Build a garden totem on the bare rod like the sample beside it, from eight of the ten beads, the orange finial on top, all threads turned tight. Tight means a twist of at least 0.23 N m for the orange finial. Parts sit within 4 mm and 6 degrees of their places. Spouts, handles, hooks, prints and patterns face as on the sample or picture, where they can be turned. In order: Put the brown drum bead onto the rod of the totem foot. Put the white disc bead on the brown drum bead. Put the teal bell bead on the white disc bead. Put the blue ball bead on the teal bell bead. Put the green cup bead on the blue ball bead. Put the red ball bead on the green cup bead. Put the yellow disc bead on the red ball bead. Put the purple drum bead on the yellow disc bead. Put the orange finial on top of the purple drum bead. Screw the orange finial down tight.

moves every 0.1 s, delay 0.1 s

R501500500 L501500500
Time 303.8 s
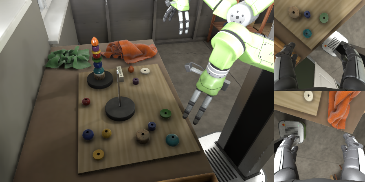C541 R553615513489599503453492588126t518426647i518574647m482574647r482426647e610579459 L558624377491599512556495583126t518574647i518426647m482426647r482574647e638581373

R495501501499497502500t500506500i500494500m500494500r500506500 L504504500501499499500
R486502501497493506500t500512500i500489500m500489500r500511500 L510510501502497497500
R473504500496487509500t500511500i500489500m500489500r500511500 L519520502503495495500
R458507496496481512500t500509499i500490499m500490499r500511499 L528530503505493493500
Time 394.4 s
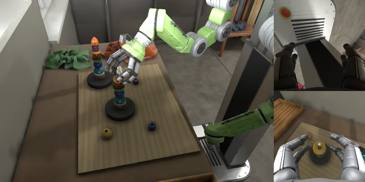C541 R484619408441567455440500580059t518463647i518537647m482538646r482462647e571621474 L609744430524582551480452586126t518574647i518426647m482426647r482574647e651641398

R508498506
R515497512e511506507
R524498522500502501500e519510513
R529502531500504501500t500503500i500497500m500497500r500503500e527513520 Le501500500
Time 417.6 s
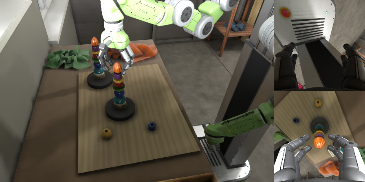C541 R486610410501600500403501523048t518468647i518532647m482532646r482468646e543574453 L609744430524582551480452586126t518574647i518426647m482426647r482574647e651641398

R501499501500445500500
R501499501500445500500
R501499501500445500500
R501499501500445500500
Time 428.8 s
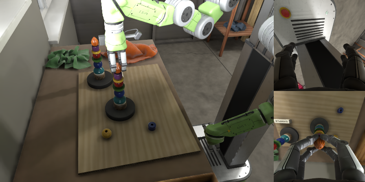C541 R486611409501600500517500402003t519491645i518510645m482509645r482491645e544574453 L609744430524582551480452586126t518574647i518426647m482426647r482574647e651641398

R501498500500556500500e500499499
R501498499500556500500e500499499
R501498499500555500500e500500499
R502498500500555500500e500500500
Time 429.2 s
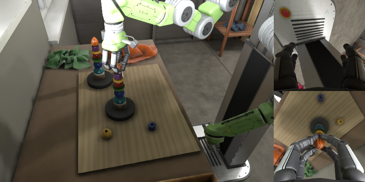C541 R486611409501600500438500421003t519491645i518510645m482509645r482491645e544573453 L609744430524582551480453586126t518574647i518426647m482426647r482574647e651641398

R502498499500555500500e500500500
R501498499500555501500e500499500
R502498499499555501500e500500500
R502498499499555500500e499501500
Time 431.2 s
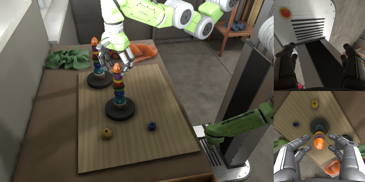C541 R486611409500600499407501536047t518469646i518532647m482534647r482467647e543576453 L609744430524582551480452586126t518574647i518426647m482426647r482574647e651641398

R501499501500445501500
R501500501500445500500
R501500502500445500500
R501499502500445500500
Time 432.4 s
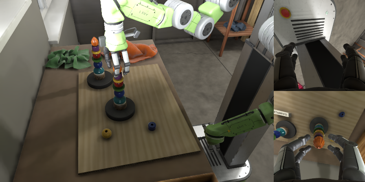C541 R486611409500600499553499416048t518469646i518532647m482532647r482468647e543576453 L609744430524582551480452586126t518574647i518426647m482426647r482574647e651641398

R501499501500445501500
R501499501500445500500
R501499501500445500500
R501499501500445501500t500502500i500497500m500497500r500503500
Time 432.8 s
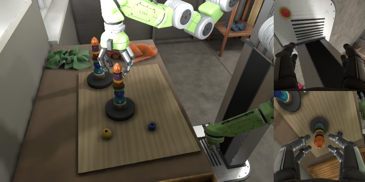C541 R486611409501600500598499482048t518469646i518532647m482532647r482468647e543576453 L609744430524582551480452586126t518574647i518426647m482426647r482574647e651641398

R501499501500444501500t500508500i500492500m500491500r500509500
R501499501500445500500t500501500i500498499m500497499r500502499
R501500501500445500500t500506499i500491498m500490498r500509498
R501499501500445501500t500503500i500496500m500496500r500504500
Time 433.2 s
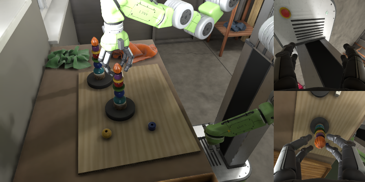C541 R486611409501600500579500561039t518473646i518527646m482527646r482473646e543576452 L609744430524582551480452586126t518574647i518426647m482426647r482574647e651641398

R501499501500445501500m500496501
R501499501500445500500t500503501i500497501m500497501r500503501
R501500501500444500500t500504500i500496500m500495500r500504500
R502499501499454500500t500504500i500496500m500494500r500505500
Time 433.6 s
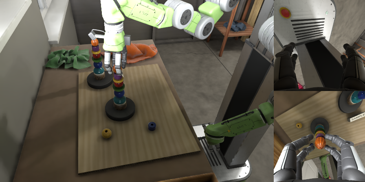C541 R486611409500600500508500600029t518477647i518522646m482521647r482478647e543576452 L609744430524582551480452586126t518574647i518426647m482426647r482574647e651641398

R502499500499475500500t500505500i500496500m500495500r500505500
Rt500504500i500496500m500495500r500504500
Rt500504500i500496500m500499500r500505500
Rt500505500i500496500r500505500
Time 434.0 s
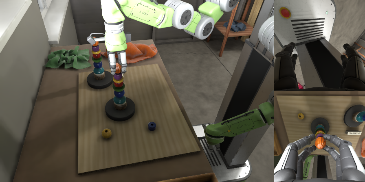C541 R486611409500600499475501597019t518483646i518518646m482517647r482483646e543576453 L609744430524582551480452586126t518574647i518426647m482426647r482574647e651641398

Ri500496500r500505500
Rt500505500i500500501r500505500
Rt500501500i500498500m500496499r500501500
Rt500504498i500491497m500489497r500507497
Rt500508496i500483493m500482493r500514493
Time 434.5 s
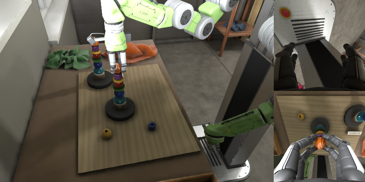C541 R486611409500600499476501597011t518489646i518516647m482517647r482488647e543576453 L609744430524582551480452586126t518574647i518426647m482426647r482574647e651641398

Rt500512494i500479490m500477490r500520490
Rm500479490
R502498499i500485493
R502498499500512500500i500485492r500518491
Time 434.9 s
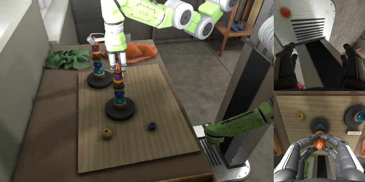C541 R486611409500600499476501597001t519493644i518510645m482513646r482490645e543576453 L609744430524582551480453586126t518574647i518426647m482426647r482574647e651641398

R502498499500535500500
R502498499500550500500e501495500
R502498499500555500500
R502498499500556500500e501498500
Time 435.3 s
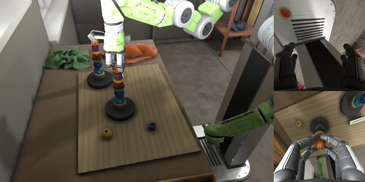C541 R486611409501600500509500600001t519493644i518510645m482513646r482491645e543575453 L609744430524582551480453586126t518574647i518426647m482426647r482574647e651641398

R503498499500556501500e500501499
R503498498500556500500e500500499
R503498498499556500500e500498499
R502498498499556500500e500499499
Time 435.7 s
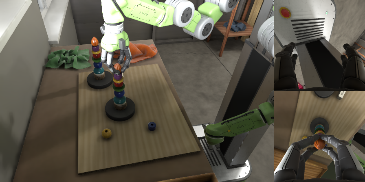C541 R486611409500600500585500552001t519493644i518510645m482512645r482491645e544574453 L609744430524582551480453586126t518574647i518426647m482426647r482574647e651641398

R502498498500557500500e499499499
R502498497500556500500e499498498
R502498497500556500500e500498499
R502498497499556500500e500499499
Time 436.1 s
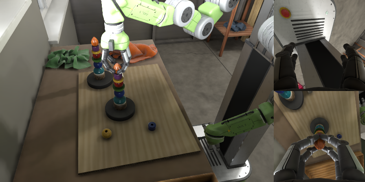C541 R486611409500600500596500472001t519493644i518510644m482511645r482491645e544574453 L609744430524582551480453586126t518574647i518426647m482426647r482574647e651641398

R502498497499556500500t499509496i500483492m500482491r500519491e499499499
R502498498499556500500e499499499
R501498498499556500500e499500499
R501498497499556500500e498500499
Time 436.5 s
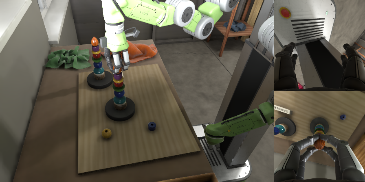C541 R486611409500600500543500410000t520493644i518508644m482510645r482491645e544574453 L609744430524582551480453586126t518574647i518426647m482426647r482574647e651641398

R501498498500555500500e499499499
R501497498499555500500e499498499
R501497498499556500500e499499500
R502497498499557500500e499499500
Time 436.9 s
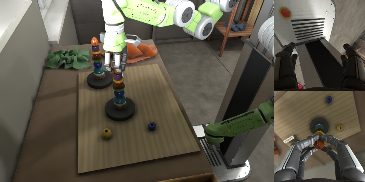C541 R486611409500600500463500407000t520493644i518507644m482509645r482490646e544574453 L609744430524582551480453586126t518574647i518426647m482426647r482574647e651641398

R502497498499556500500e499498500
R502497498499556500500e499498500
R502497498499556500500e499499500
R502498498499556500500e500499500
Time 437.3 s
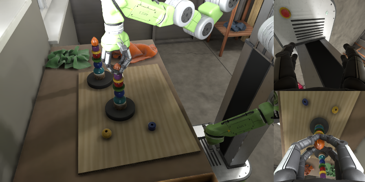C541 R486611409500600500406500465000t520494644i518508644m482510645r482490645e544574453 L609744430524582551480453586126t518574647i518426647m482426647r482574647e651641398

R502498498499556500500e500499500
R502497498499556500500e500500499
R502497497499556500500e500499499
R502498497500556501500t499505497i500488494m500485493r500516492e501497500
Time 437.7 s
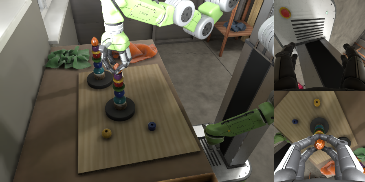C541 R486611409501600500411501546000t520494644i518508644m482510645r482490645e544574453 L609744430524582551480453586126t518574647i518426647m482426647r482574647e651641398

R502498498500554501500t499493501i500502499m500499498r500501498
R501498497499537501500t499479503i500518502m500515501r500484501
R501498497499515500500t499474503i500523502m500520501r500478501
Rt499478502i500522502m500521502r500476502
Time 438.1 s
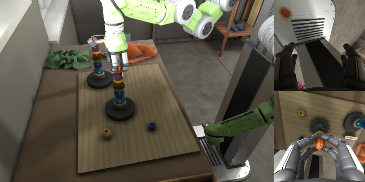C541 R486611409500600500461500592002t520492644i518511644m482512645r482490645e544572453 L609744430524582551480453586126t518574647i518426647m482426647r482574647e651641398

Rt499490501i500513501r500487501
Rt500498500i500504500m500505500r500496500
Rm500499500
R501499502i500499500r500501500
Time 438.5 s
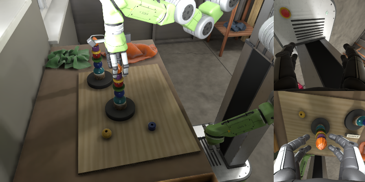C541 R486611408500600500467501594050t518467647i518533647m482534647r482467647e544572453 L609744430524582551480452586126t518574647i518426647m482426647r482574647e651641398

R501499503i500499500
hold
hold
hold
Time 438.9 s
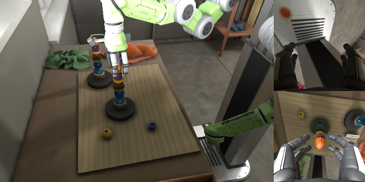C541 R486611409500600500467501594049t519468647i518532647m482532647r482468647e544572454 L609744430524582551480452586126t518574647i518426647m482426647r482574647e651641398

R501499501500477501500
R501499501500454501500e497512498 Le500499500
R501499501500445500500
R501499501500445500500
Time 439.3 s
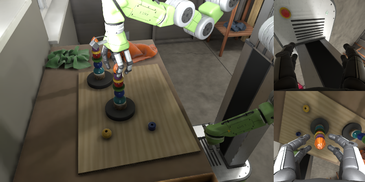C541 R486611409500600500430500571048t519468647i518532647m482532647r482468647e544574453 L609744430524582551480452586126t518574647i518426647m482426647r482574647e651641398

R501499501500445500500
R501500501500445500500
R501499501500445500500
R501499501500445500500
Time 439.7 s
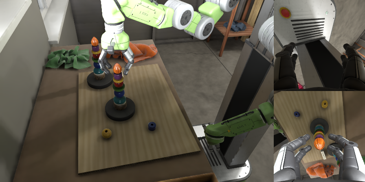C541 R486611409500600500400500495048t519468647i518532647m482532647r482468647e543576453 L609744430524582551480452586126t518574647i518426647m482426647r482574647e651641398

R501499501500445501500
R501500502500445501500
R501500502500445500500
R501499501500445500500
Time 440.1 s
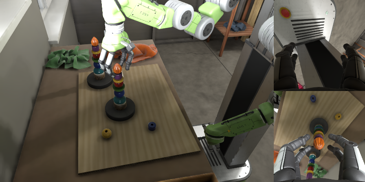C541 R486611409500600499436499423048t519468647i518532647m482532647r482468647e543577453 L609744430524582551480452586126t518574647i518426647m482426647r482574647e651641398

R501499501500445500500
R501499501500445500500
R501499501500445500500
R501499501500445501500
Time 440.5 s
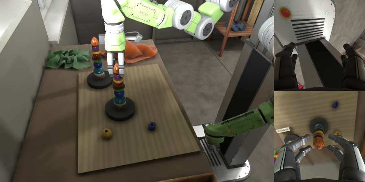C541 R486611409500600499514499401048t519468647i518532647m482532647r482468647e543576453 L609744430524582551480452586126t518574647i518426647m482426647r482574647e651641398

R501499501500445501500
R501499501500445500500
R501499501500445500500
R501500501500444501500
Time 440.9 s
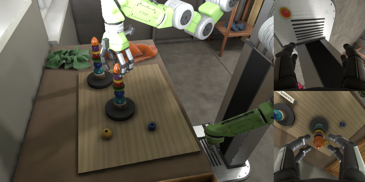C541 R486611409500600499582499443048t519468647i518532647m482532647r482468647e543576453 L609744430524582551480452586126t518574647i518426647m482426647r482574647e651641398

R501500501500444501500
R501499501500445501500t500503500i500497500m500497500r500503500
R501499501500445500500t500508500i500492500m500491500r500508500
R501499501500445500500t500502500i500498500m500498500r500502500
